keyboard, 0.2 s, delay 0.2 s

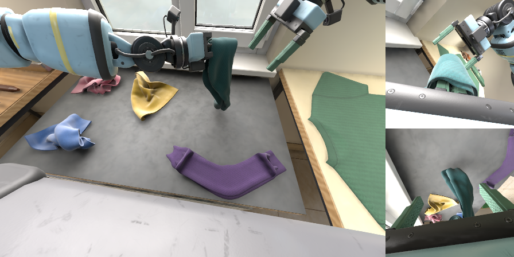R 203 199 385, -43 90 -8, 18 0 -98, 110. L 95 175 366, 95 9 32, 30 -60 -74, 4. Base. Head 9 57. Camera 590, 0 84 54, 100 0 0

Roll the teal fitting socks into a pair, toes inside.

L> r3 k7 q1 l3 x4
